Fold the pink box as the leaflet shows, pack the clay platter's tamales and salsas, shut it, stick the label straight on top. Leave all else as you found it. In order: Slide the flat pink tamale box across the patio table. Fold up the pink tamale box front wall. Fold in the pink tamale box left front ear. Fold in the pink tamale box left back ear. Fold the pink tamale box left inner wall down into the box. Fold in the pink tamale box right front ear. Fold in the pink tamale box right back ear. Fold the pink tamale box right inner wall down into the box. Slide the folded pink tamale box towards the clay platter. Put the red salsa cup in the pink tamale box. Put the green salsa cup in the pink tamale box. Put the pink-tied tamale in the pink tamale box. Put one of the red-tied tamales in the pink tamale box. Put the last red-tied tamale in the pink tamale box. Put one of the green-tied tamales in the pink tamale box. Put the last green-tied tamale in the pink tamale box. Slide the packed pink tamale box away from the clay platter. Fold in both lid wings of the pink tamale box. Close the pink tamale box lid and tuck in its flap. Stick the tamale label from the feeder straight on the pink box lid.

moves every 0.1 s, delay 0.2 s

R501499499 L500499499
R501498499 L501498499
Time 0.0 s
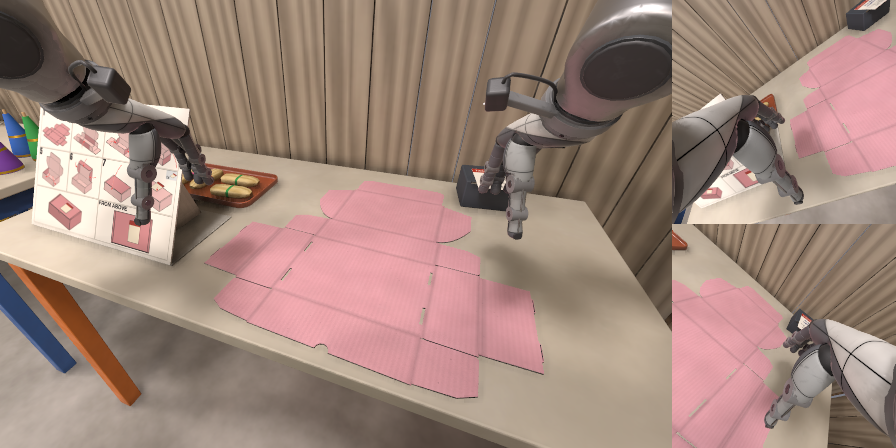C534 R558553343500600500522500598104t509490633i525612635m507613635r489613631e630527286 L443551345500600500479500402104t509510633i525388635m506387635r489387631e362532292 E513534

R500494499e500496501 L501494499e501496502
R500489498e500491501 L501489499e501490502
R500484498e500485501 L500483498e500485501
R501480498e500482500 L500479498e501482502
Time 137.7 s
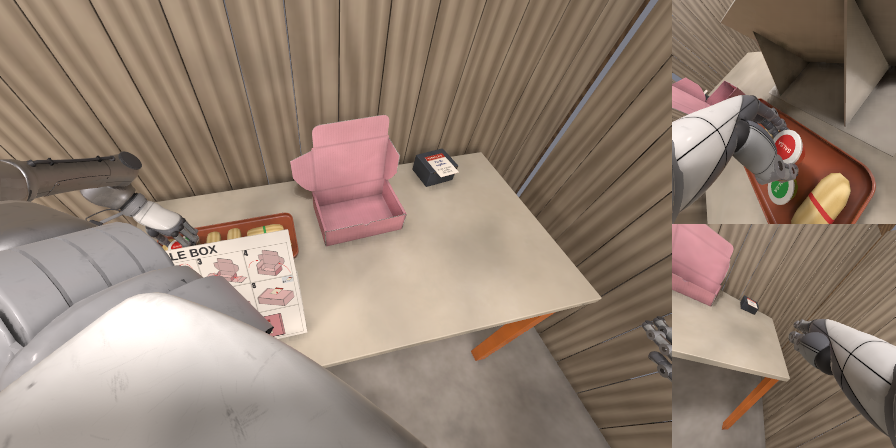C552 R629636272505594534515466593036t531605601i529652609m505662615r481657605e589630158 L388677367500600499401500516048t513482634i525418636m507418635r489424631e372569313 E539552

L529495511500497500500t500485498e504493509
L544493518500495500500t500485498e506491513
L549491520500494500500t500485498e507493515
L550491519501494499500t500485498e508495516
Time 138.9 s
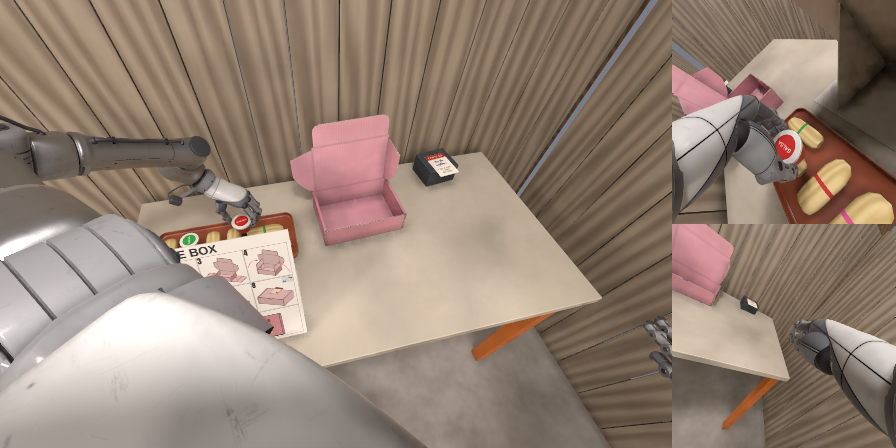C552 R629636272505594534515466593036t530605601i529652609m505662615r481657605e589630158 L435671388500600499400500498047t513482634i525418636m507418635r489424631e382567330 E539552

L549493518501495499500t499485498e520510520
L548494519501494500500t499485498
L549495519501494500500t499485498
L550495518501495499500t499485498
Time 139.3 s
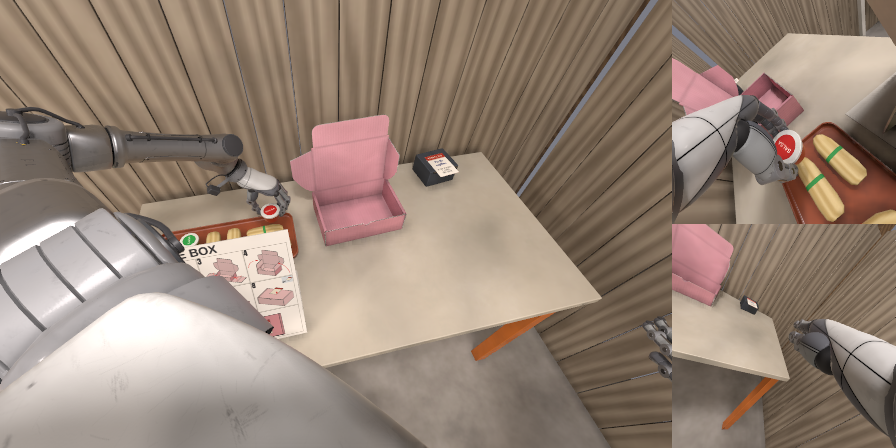C552 R629636272505594534515466593036t530605601i529652609m505662615r481657605e589630158 L458668398499600499401499489048t513482634i525418636m507418635r489424631e390570339 E539552

L549496518501495499500t499485498
L549497518501495500500t499485497
L549499517501494500500t499485497i500509498
L550499517501494500500t499485497
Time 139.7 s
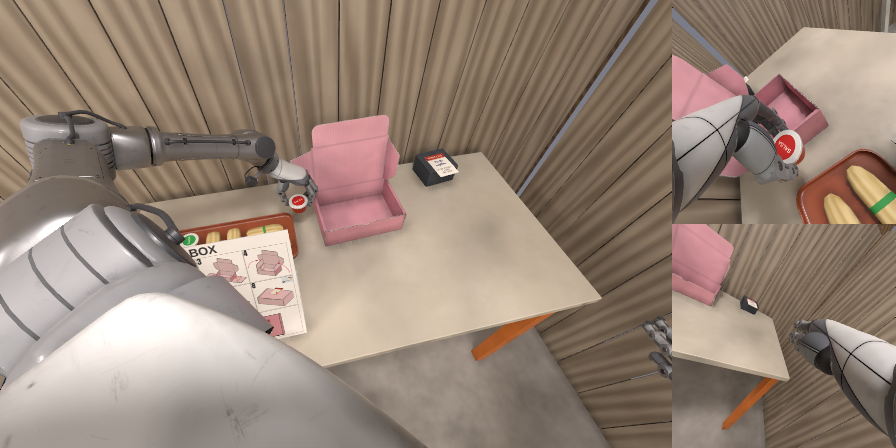C552 R629636272505594534515466593036t530605601i529652609m505662615r481657605e589630158 L475667405500600499402500482048t513482634i525418636m507418635r489424631e401577346 E539552

L549500517501495500500t499485498
L541507515501496500500t499486498i499509499
L527520510501497500500t499486498
L513523504501498500500t499485498
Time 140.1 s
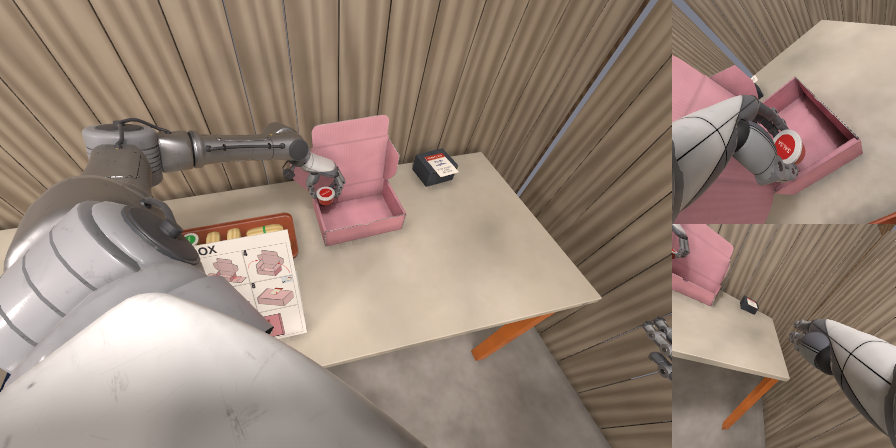C552 R629636271505594534515466593036t530605601i529652609m505662615r481657605e589630158 L498668413500600499403499474047t513482634i526418635m507418635r489424631e415586352 E539552

L504514500t499485498
Lt499485498
Lt499485498
Lt499485498
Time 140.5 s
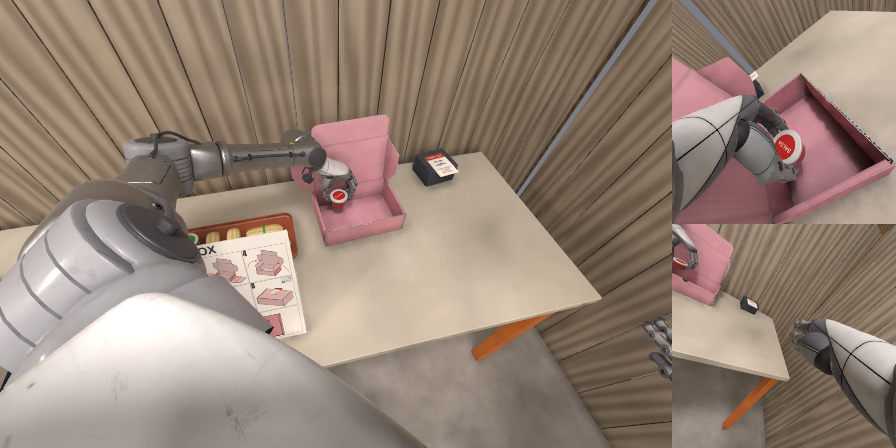C552 R629636271505594534515466593036t531605601i529652609m505662615r481657605e588630158 L501675415500600499404499473047t513481634i526418635m507418635r489424631e420591352 E539552

Lt499485498
L500501499t499485498
L499511499t499485498
L499521498t499485498
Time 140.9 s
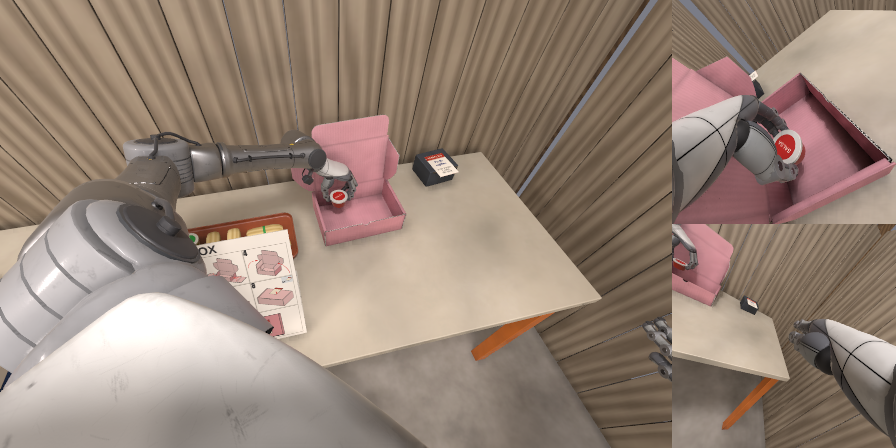C552 R629636271505594534515466593036t531605601i529652609m505662615r481657605e589630158 L501675415500600499404500473047t513481634i526418635m507418635r489424631e420591352 E539552

L499528498t499485498
L499527499t499485498
L500523499t499485498
L500517499t499485498e511508500
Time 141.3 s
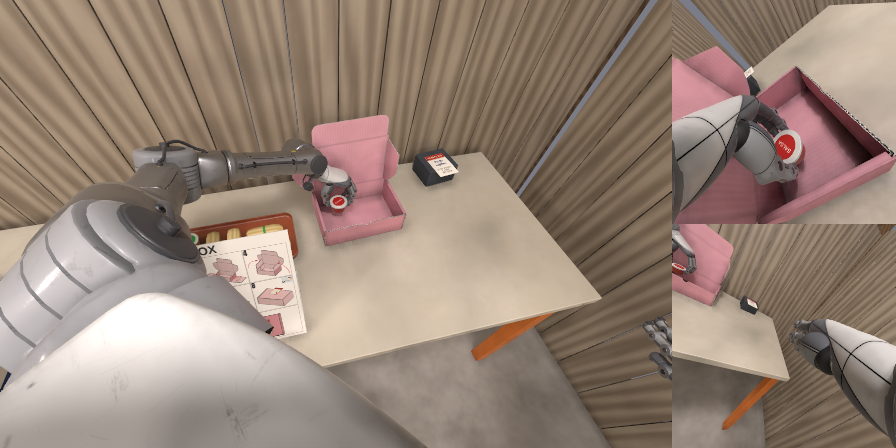C552 R629636271505594534515466593036t530605601i529652609m505662615r481657605e589630158 L501684415500600499404500473047t513482634i526418635m507418635r489424631e424597351 E539552

L499513498t499485498
L499511498t499489498i499507499m500504499
L500506498t500496500i500502500m500501500
L500501499t500501500i500499500m500499500
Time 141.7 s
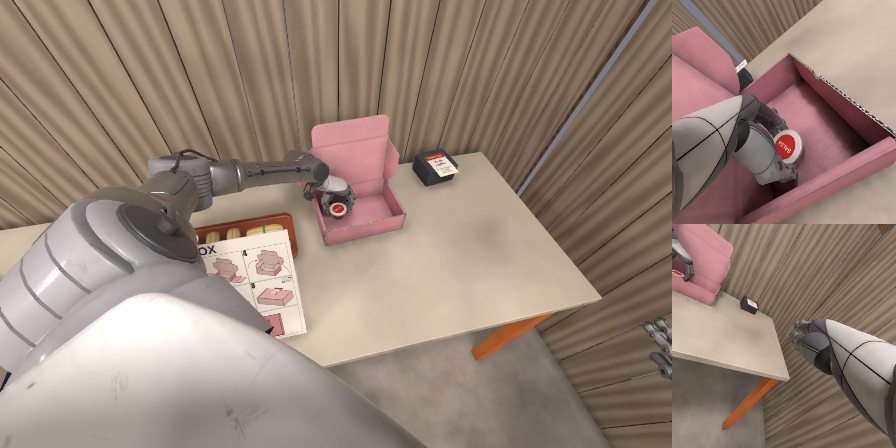C552 R629636271505594534515466593036t530605601i529652609m505662615r481657605e588630158 L501692415500600499404500473047t513482634i526418635m507418635r489424631e427600351 E539552

Lr500499500
Li500499500m500499500r500498500
Lt500501500i500499500m500499500
Lt500502500i500497500m500497500r500496500
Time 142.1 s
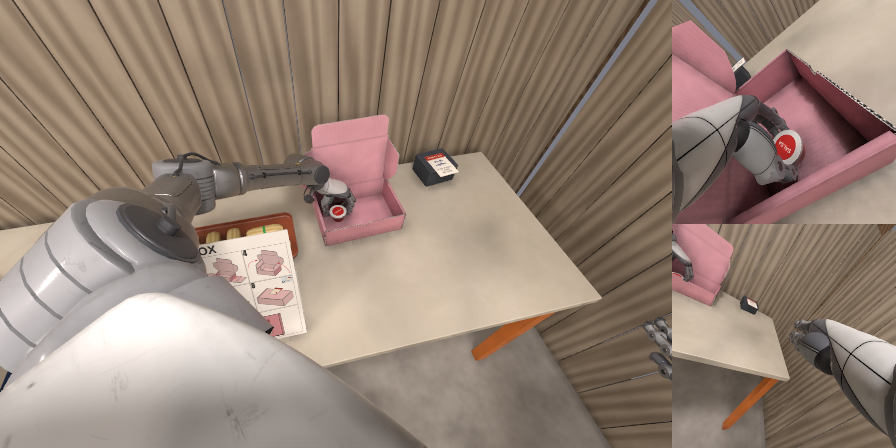C552 R629636271505594534515466593036t530605601i529652609m505662615r481657605e589630158 L501693415500600499404500473051t513484634i526416636m507416636r489423631e428600350 E539552

Lt499506500i500493500m500494500r500491500
Lt499506500i499493500m500493500r500487500
Li499496500
Lt500501500r500494500
hold
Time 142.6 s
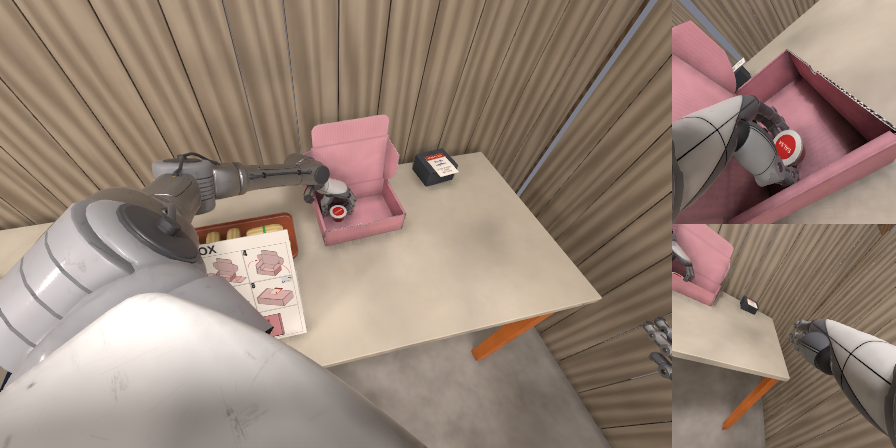C552 R629636271505594534515466593036t530605601i529652609m505662615r481657605e589630158 L501693415500600499404500473064t512489634i525409636m507410636r489412631e428600350 E539552

hold
hold
L500487499
L500474499
L500458500
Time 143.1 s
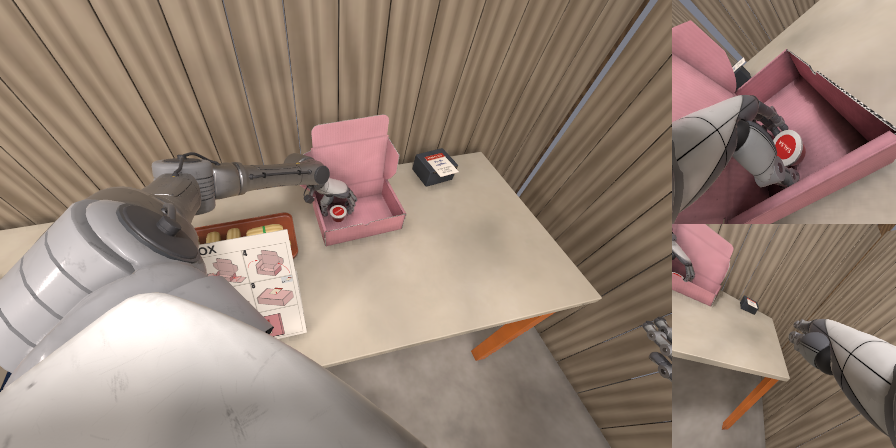C552 R629636271505594534515466593036t530605601i529652609m505662615r481657605e589630158 L501693415500600499404500473065t512490634i525408636m507409636r489408631e427600351 E539552

L498450498
L486450495500501500500
L472459491t500501500i500499500m500499500r500499500
L458476488499502499500
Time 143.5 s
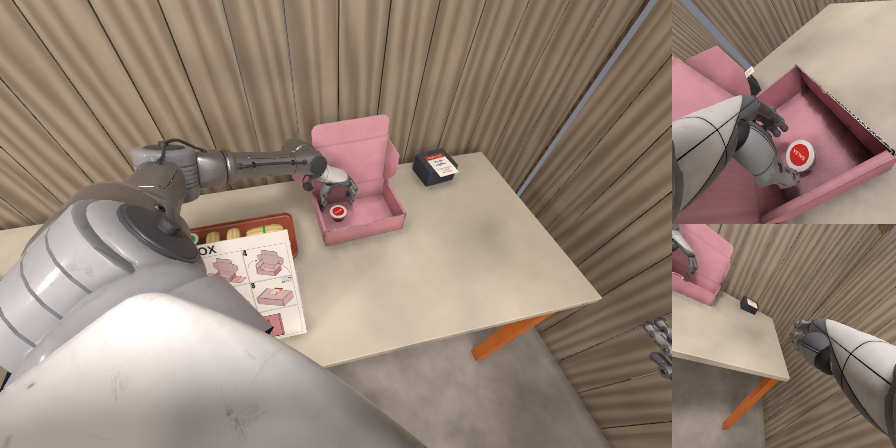C552 R629636271505594534515466593036t531605601i529652609m505662615r481657605e589630158 L500675415500600500404500473065t512490634i525408636m507409636r489408631e417589352 E539552

L449490486499503499500t500502500m500498500r500498500e466476488
L444498484499503500500i500499500e467477486
L443500484499503500500e469479484
L444502483499503500500
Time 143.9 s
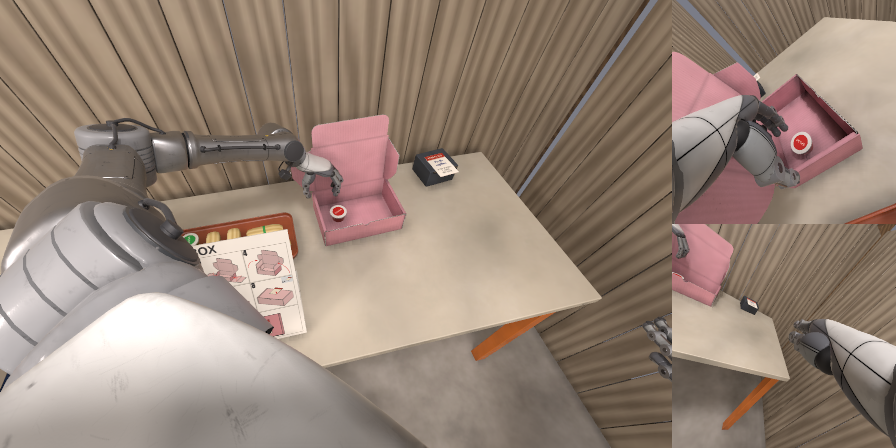C552 R629636271505594534515466593036t531605601i529652609m505662615r481657605e589630158 L483667410500600500403500476067t512491634i525408636m507407636r489407631e402578347 E539552

L444502483499503500500
L444503482499503500500
L444504482500503500500i500499500r500499500
L444505482500503501500
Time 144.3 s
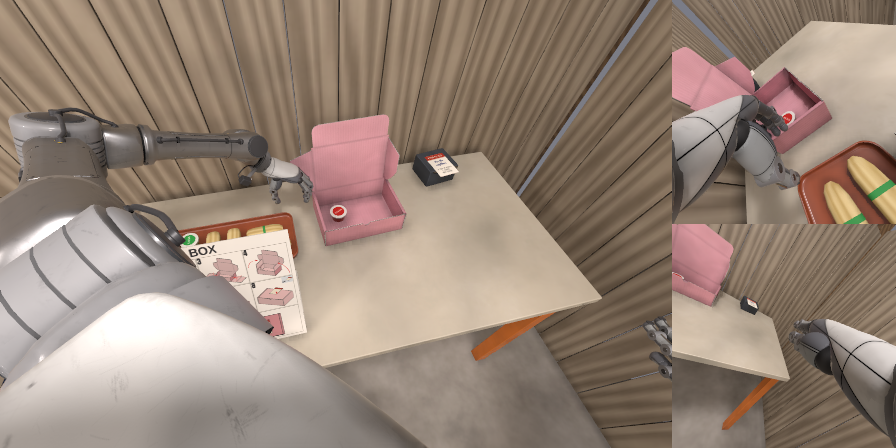C552 R629636271505594534515466593036t530605601i529652609m505662615r481657605e589630158 L460667403500600500402500480068t512491634i525407636m507407636r489406631e391571339 E539552

L444506481499503501500
L445506481499504500500e484494482
L445506481499503500500
L446506482499503501500
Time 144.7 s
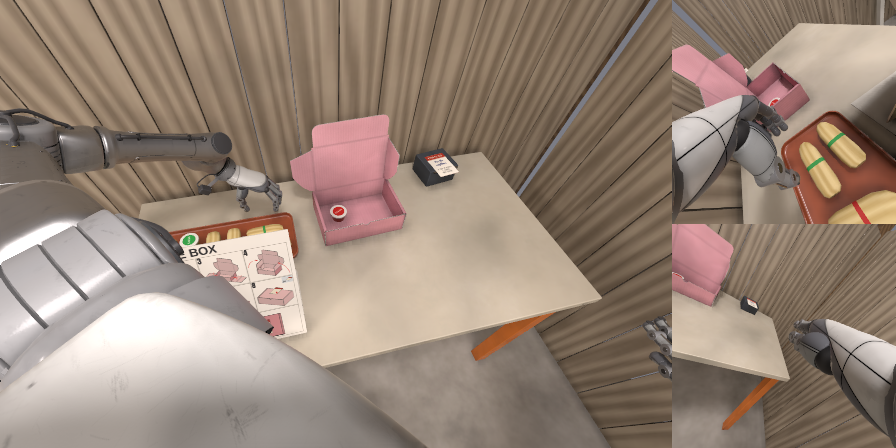C552 R629636272505594534515466593036t530605601i529652609m505662615r481657605e589630158 L437670396500600500401500484069t512491634i525406636m507407636r489406631e382567330 E539552

L446506481499503501500
L445506481500503500500
L445506481500503500500e491505485
L446507480500503501500
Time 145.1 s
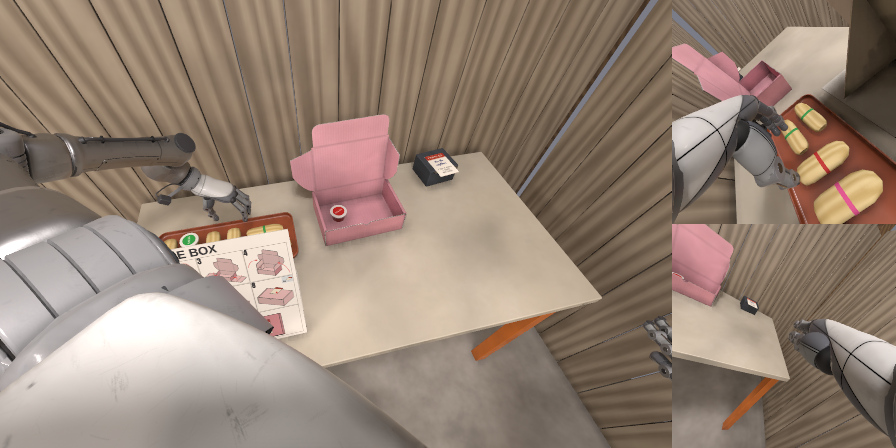C552 R629636272505594534515466593036t530605601i529652609m505662615r481657605e589630158 L412672388500600500401500489069t512491634i525406636m507407636r489405631e377567322 E539552

L446506481499503501500
L446507481499503501500
L450506482500503500500
L468504488
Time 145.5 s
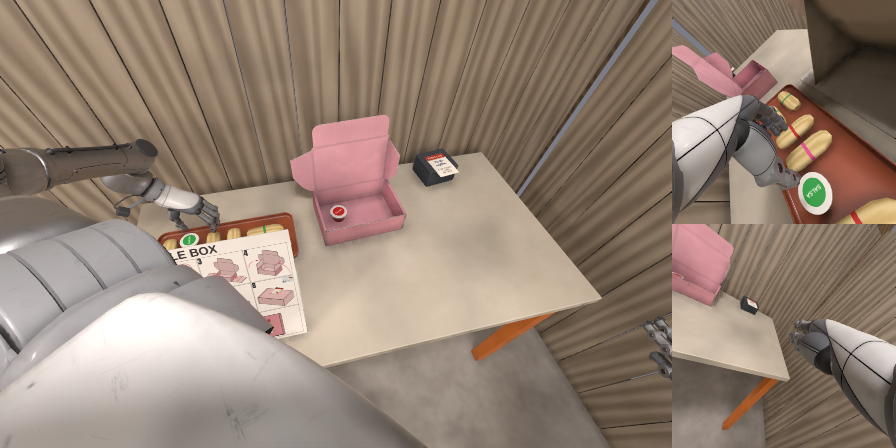C552 R629636272505594534515466593036t530605601i529652609m505662615r481657605e589630159 L392675381500600500400500493069t512491634i525406636m507407636r489405631e374571316 E539552

L488501495
hold
hold
hold
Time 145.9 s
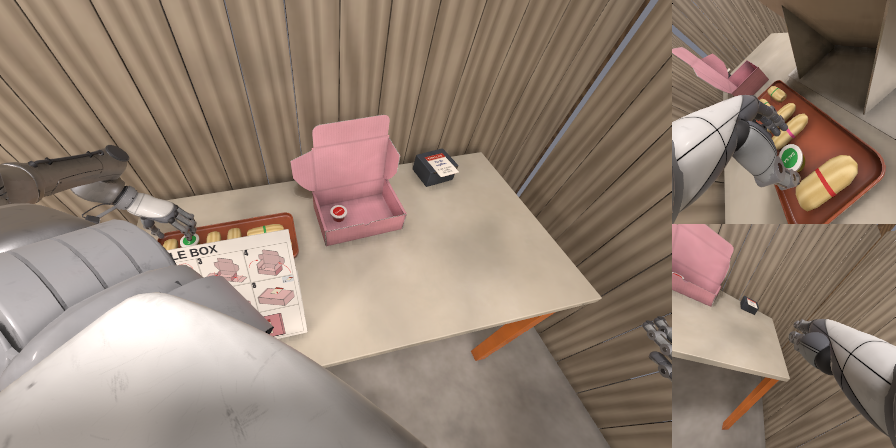C552 R629636272505594534515466593036t530605601i529652609m505662615r481657605e590630159 L381677377501600500400501495069t512491634i525406636m507407636r489405631e374574315 E539552

hold
L504511509
L509523519
L509530518e526534521
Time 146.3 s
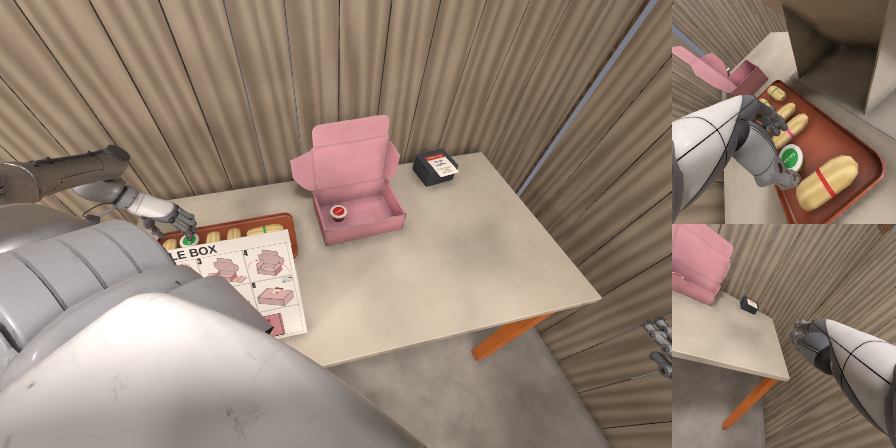C552 R629636272505594534515466593036t530605601i529652609m505662615r481657605e589630159 L381677378500600500400500495069t512492634i525406636m507407636r489405631e375576316 E539552

L506528509500500501500
L502522502
L501516499
L500508498
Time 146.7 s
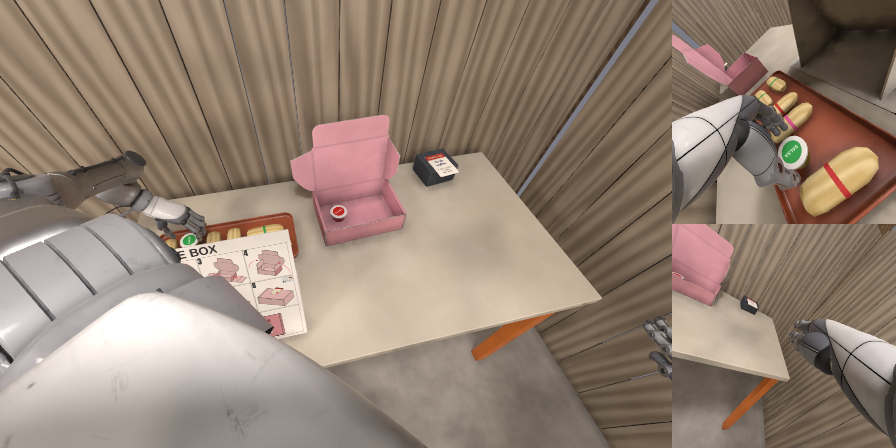C552 R629636272505594534515466593036t530605601i529652609m505662615r481657605e589630158 L384689383501600499400501495069t512491634i525406636m507407636r489405631e384588322 E539552

L500502498
hold
Li500501500m500502500r500502500
Lt501497500i500505500m500505500r500506500
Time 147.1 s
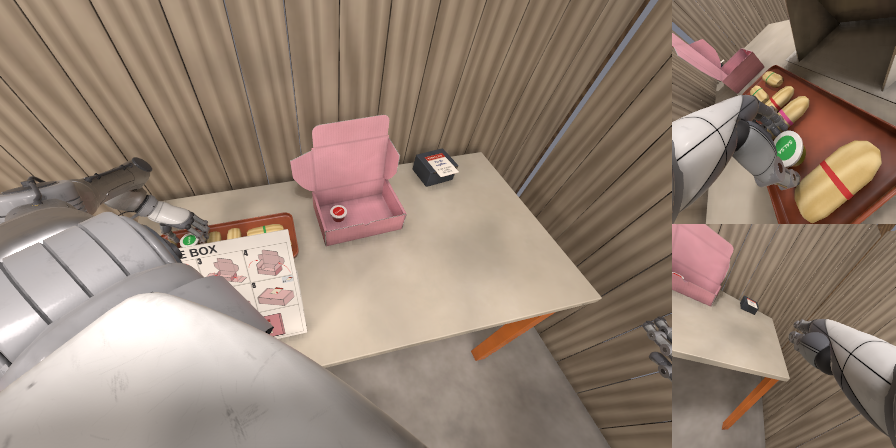C552 R629636272505594534515466593036t530605601i529652609m505662615r481657605e589630159 L384692384500600500400500495069t512491634i525406636m507407636r489405631e386591323 E539552

Lt501494500i500508500m500508500r500509500
Lt502491500i500510500m500510500r500510500
Lt502490500i500510500m500511500r500511500
Lt502490500i500505500m500506500r500505500
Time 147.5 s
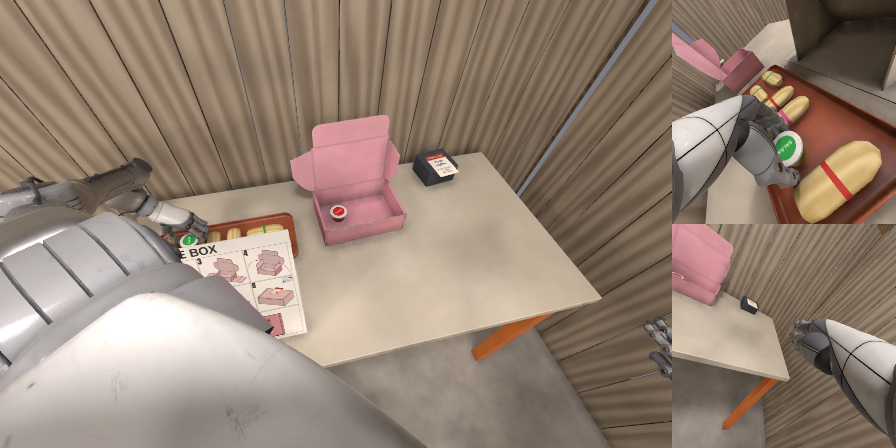C552 R629636272505594534515466593036t530605601i529652609m505662615r481657605e589630158 L384693384500600500400500495053t513485634i525415636m507416636r489416631e386591323 E539552

Lt500499499i500501499m500500499r500505500
Lt500494499i499503499m500501499
Lt500489498i499507499m500503499
Lt501486498i499508499m500504499
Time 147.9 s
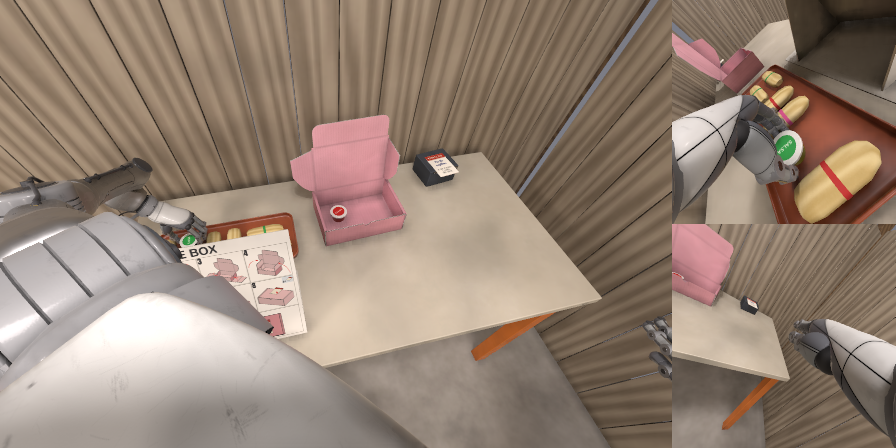C552 R629636272505594534515466593036t530605601i529652609m505662615r481657605e589630158 L384693384500600500400500495051t513484634i525417635m507418635r489422631e386591323 E539552

L500498499t501485498i500509499m500506499
L500494499t501486498i500510499m500507499r500502500
L500487499t500486498
L500479499t500486498i499509499
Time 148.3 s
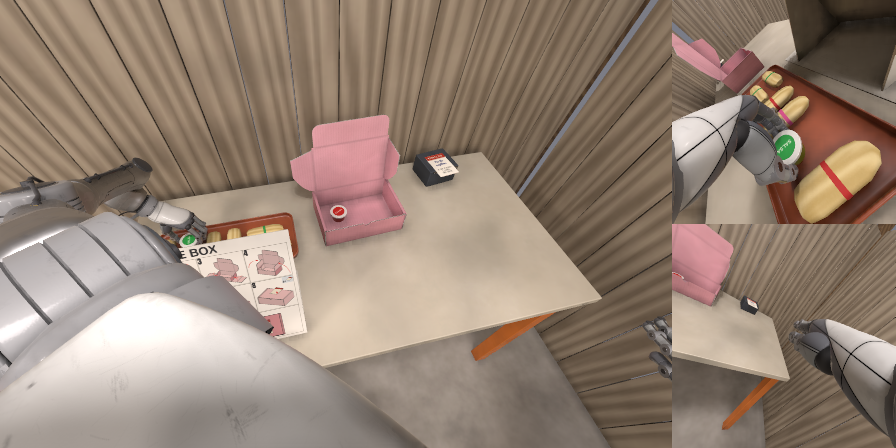C552 R629636272505594534515466593036t530605601i529652609m505662615r481657605e589630158 L384692384500600500400500495048t513482634i525418635m507419635r489423631e385590323 E539552

L500472499t500486498
L501468498t500486498
L500468498t500486498e487471497
L500479499t500486498
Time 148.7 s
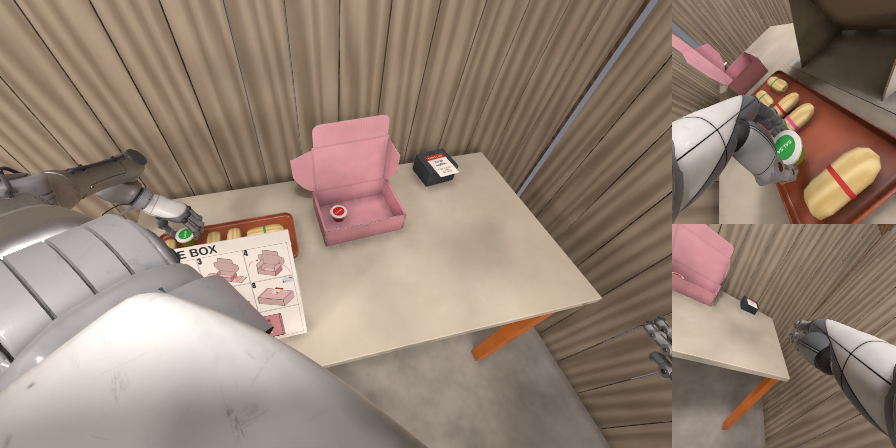C552 R629636272505594534515466593036t530605601i529652609m505662615r481657605e589630158 L384682384499600500400499495047t513483634i525419635m507419636r489424631e379581320 E539552

Lt500486498
L501499499t500486498
Lt500486498
L504498499t500486498
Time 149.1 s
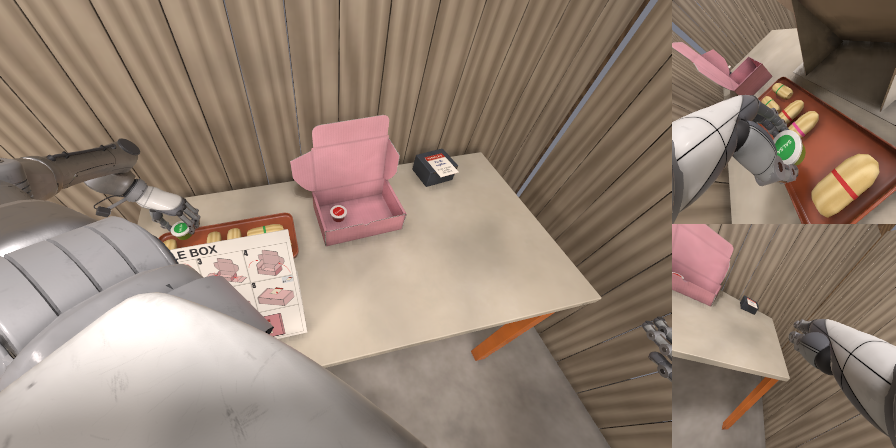C552 R629636272505594534515466593036t530605601i529652609m505662615r481657605e589630159 L384677384500600500400500495047t513483634i525419635m507419636r489424631e377576320 E539552

L522495501500499500500t500486498
L544492503500497500500t500486498
L556491504500497500500t500486498
L558491505500497500500t500486498e501483507
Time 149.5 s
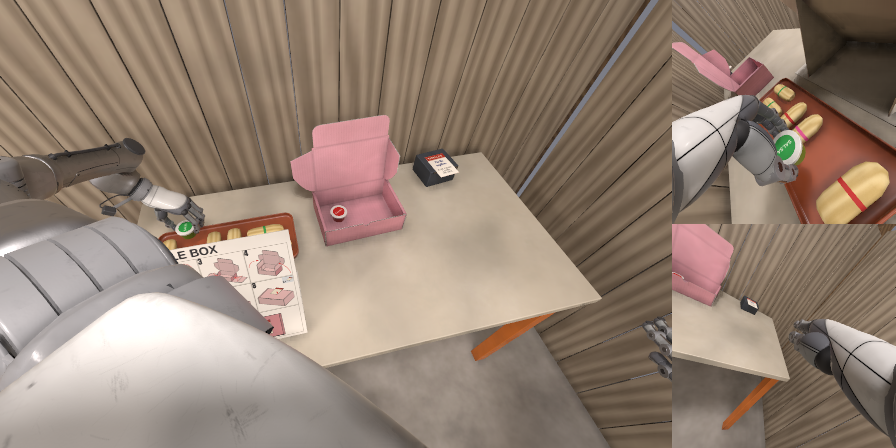C552 R629636272505594534515466593036t530605601i529652609m505662615r481657605e590630158 L393676385500600499400500493047t513483634i525419635m507419636r489425631e377573320 E539552

L558491505500497499500t500486498e504487511
L557491505501497499500t500486498e506488513
L557491505501497499500t500486498e508490515
L557491505500497499500t500486498
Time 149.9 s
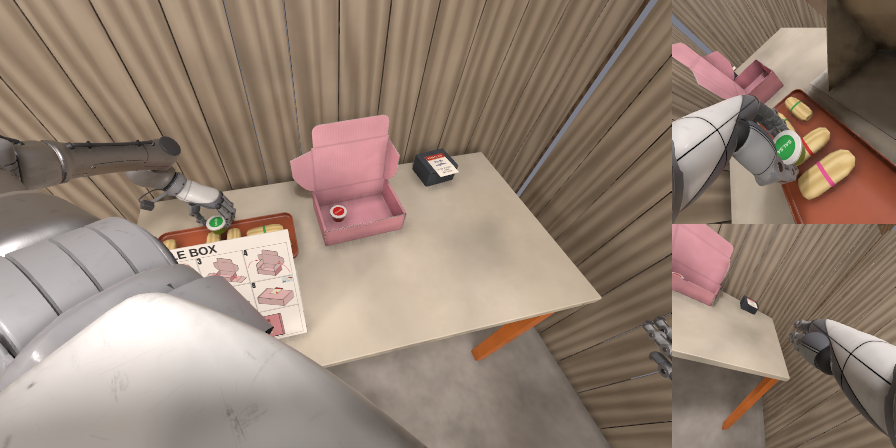C552 R629636272505594534515466593036t530605601i529652609m505662615r481657605e589630158 L419673388499600499401499488047t513483634i525419635m507419636r489425631e378567324 E539552

L558490505500497499500t500486498
L557490505501497500500t500486498
L557491505501497500500t500486498
L558492505501497499500t500486498
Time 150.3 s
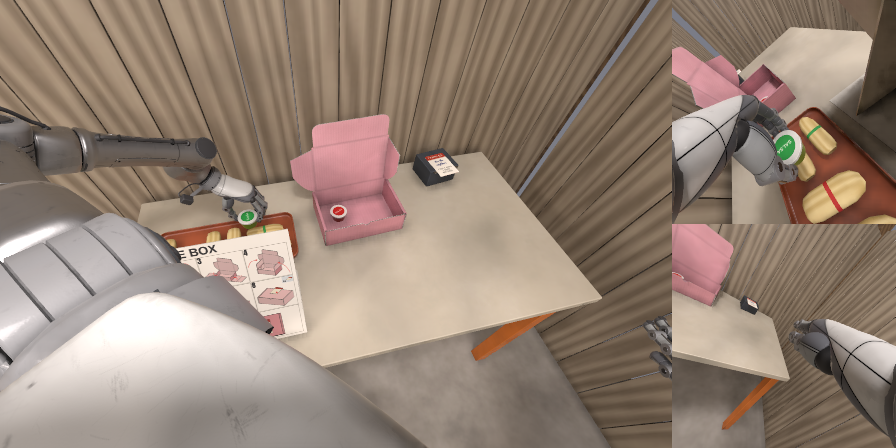C552 R629636272505594534515466593036t530605601i529652609m505662615r481657605e589630158 L440670390499600499401499485047t513483634i525419635m507419636r489425631e382564331 E539552

L558493505501497499500t500486498
L557494505501497499500t500486498
L558495505501497499500t500486498
L558496506501497500500t500486498
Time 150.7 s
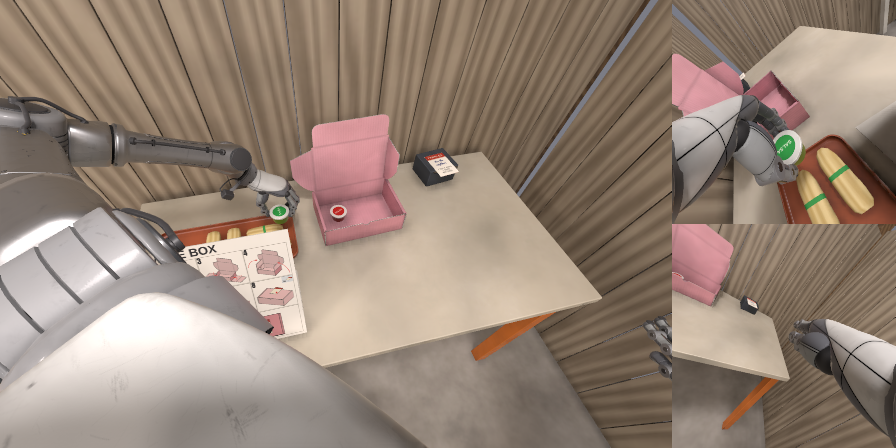C552 R629636272505594534515466593036t530605601i529652609m505662615r481657605e589630158 L464667393500600499402499480047t513483634i525419635m507419636r489425631e390566339 E539552

L557498506501497500500t500486498
L557499507501497499500t500486498
L557499507500497499500t500486498
L554502506500497500500t500486498
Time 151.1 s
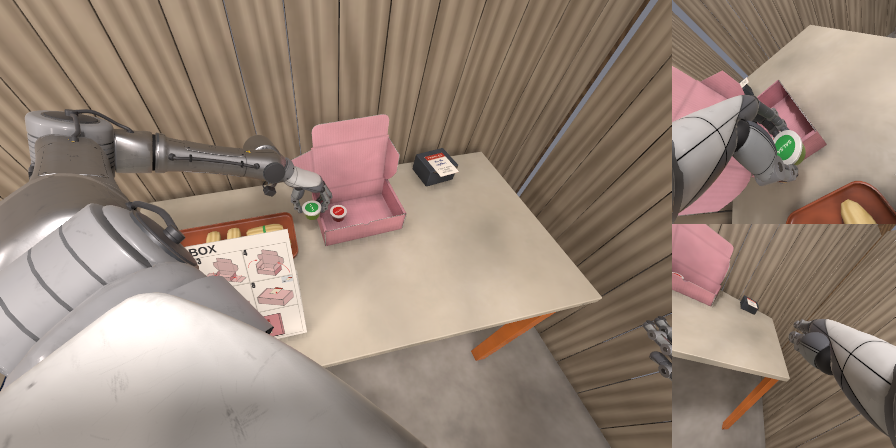C552 R629636272505594534515466593036t530605601i529652609m505662615r481657605e589630158 L490667397500600499403500476047t513483634i525419635m507419636r489425631e400577345 E539552

L542513504501497500500t500486498
L526524502t500486498
L511520500t500486498
Lt500486498
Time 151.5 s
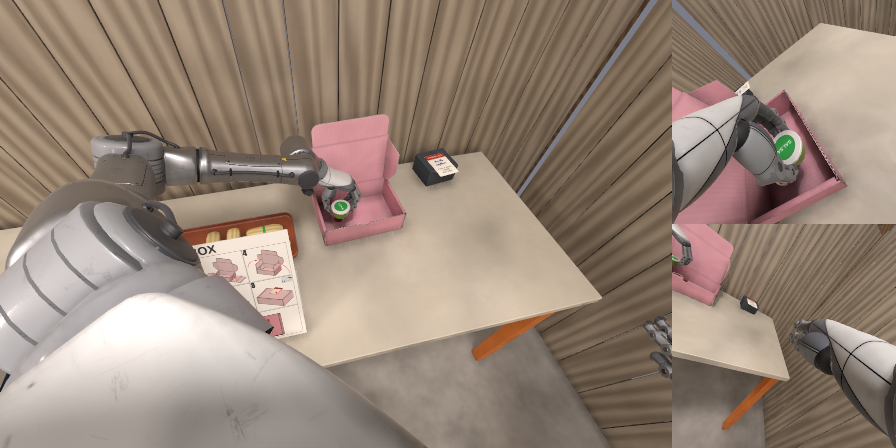C552 R629636271505594534515466593036t530605601i529652609m505662615r481657605e589630158 L505672399500600499404499473047t513483634i525419635m507419636r489424631e412590349 E539552

L499500499t500486498
Lt500486498
L500501499t500486498
L499511500t500486498
